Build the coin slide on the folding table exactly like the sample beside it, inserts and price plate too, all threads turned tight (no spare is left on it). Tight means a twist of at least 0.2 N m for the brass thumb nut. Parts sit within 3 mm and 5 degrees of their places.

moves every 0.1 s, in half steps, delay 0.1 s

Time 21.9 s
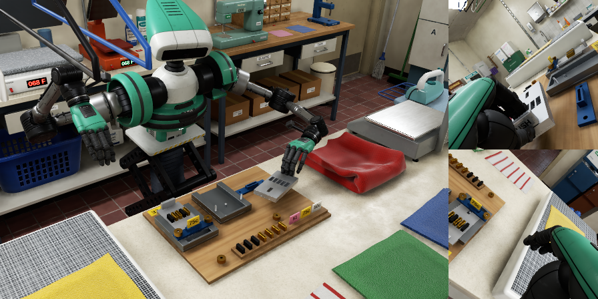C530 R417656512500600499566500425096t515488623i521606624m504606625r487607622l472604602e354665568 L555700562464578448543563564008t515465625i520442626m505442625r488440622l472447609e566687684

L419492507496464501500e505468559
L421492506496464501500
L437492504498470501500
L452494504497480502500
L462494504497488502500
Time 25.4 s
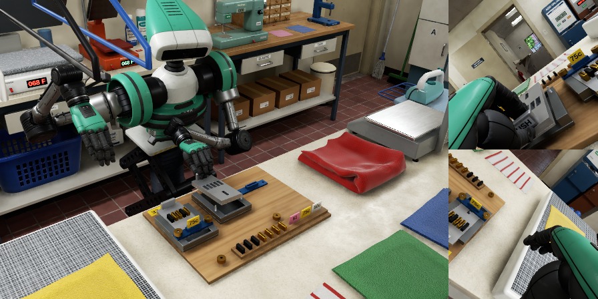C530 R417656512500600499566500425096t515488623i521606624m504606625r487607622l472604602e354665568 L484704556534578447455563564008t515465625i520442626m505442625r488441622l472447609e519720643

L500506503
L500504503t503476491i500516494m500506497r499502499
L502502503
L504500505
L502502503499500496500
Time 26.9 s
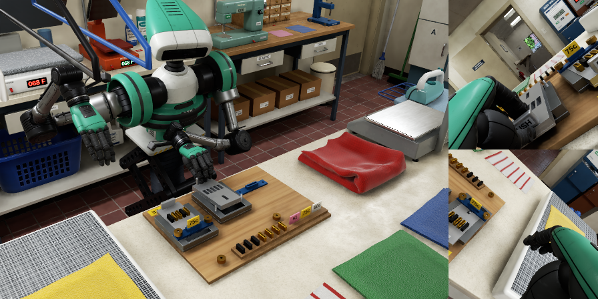C530 R417656512500600499566499425096t515488623i521606624m504606625r487607622l472604602e354665568 L484708556537578450457562565008t516465625i521442626m505442625r487441622l472447609e518720644

L500500497504498502500e506490488
L500496497505500504500e508486484
L502496499506500505500t501475491i500515495r500502500e509488485
L502494499506500505500e508488484
L502494499506500505500e506488485
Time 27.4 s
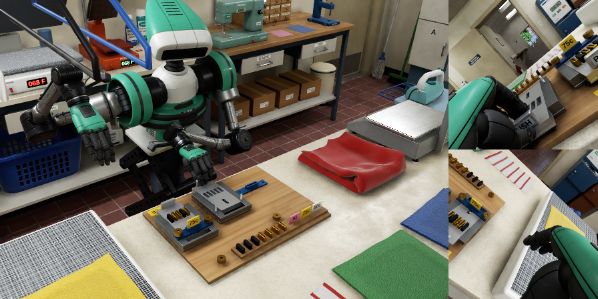C530 R417656512500600499566499425096t515488623i521606624m504606625r487607622l472604602e354665568 L484709555535582455454557569008t515466625i522442626m505442625r487440622l472447609e520717641

Le505492491
Lt501475490i498514494r501503499
hold
hold
L500498500500500500500t501481494i498510497m500505498r500502499
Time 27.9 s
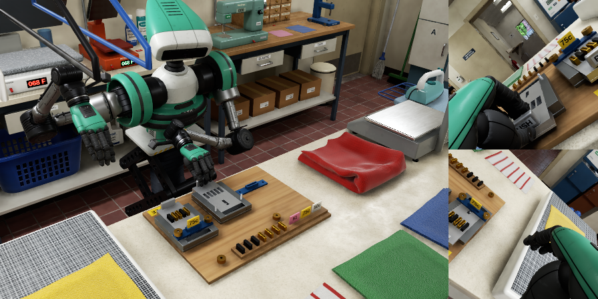C530 R417656512500600499566499425096t515488623i521606624m504606625r487607622l472604602e354665568 L484709555533584458453553570008t516465625i523443626m505442625r487441622l472447609e520716640

Lt500494498i499504499m500502499r500501500
Lt500501500i501500500m500499500r500499500l500499500
L500498503t500501500i501499500l500498500
Lt500501500i500499500m500498500r500498500l500497500
Lt500501500i500498500m500497500r500497500l500497500
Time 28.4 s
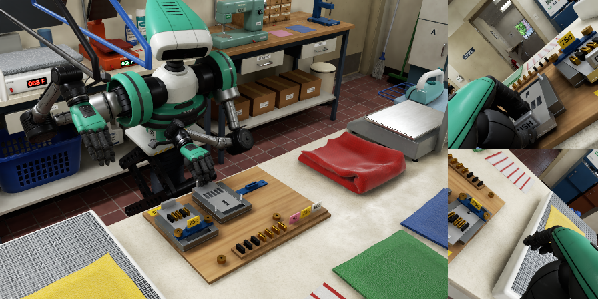C530 R417656512500600499566499425096t515488623i521606624m504606625r487607622l472604602e354665568 L484709555532585458453553570013t516468625i523440627m504441626r487440622l472446609e520716640

Lt500504499i500494499m500494499r500494500l500494500
Lt499506499i500491499m500493500r500494499l500491500
Lt499504499i498494499m500496500
Li498498500l500492500
hold
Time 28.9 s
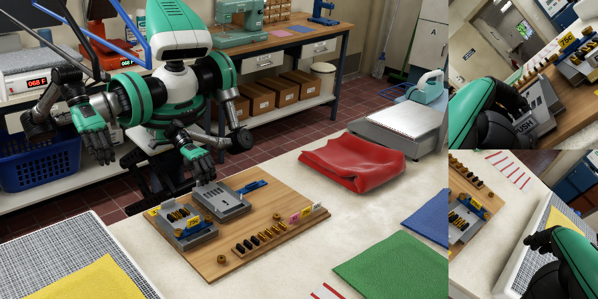C530 R417656512500600499566499425096t515488623i521606624m504606625r487607622l472604602e354665568 L484709555533584458453553570025t515473624i522432625m504434625r487433621l472435609e520717640

Lt500499500i499501500e525476480
L499498498e547450463
Le554434455
Le546432459
L498498501e542428460
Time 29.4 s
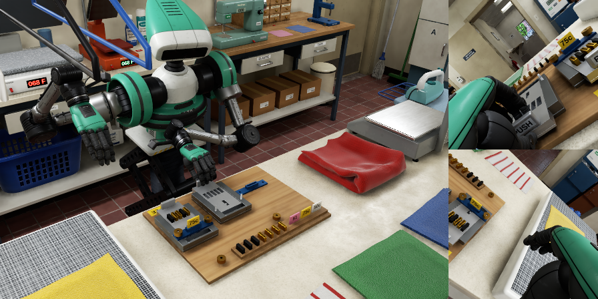C530 R417656512500600499566499425096t515488623i521606624m504606625r487607622l472604602e354665568 L484709555533584458453554570024t515473624i521433626m504434625r487433621l472431609e530705632

Le536424462
Le531422465
L500498500e525422468
L497498500501502502500e519418470
Le513416472
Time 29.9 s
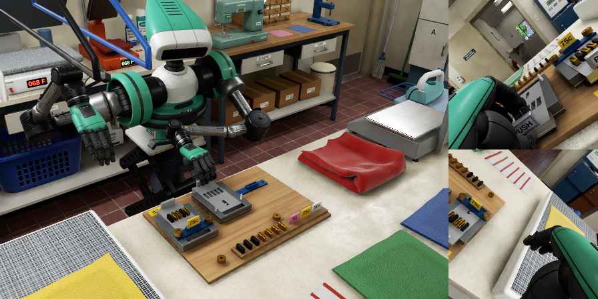C530 R417656512500600499566499425096t515488623i521606624m504606625r487607622l472604602e354665569 L484709555533584458453554570024t515473624i521433626m504434625r487433621l472431609e537685623

Le506414472
L498496501e499416476
L498482501e496426482
L500466500e499448493
L500456500508500507500e506474501
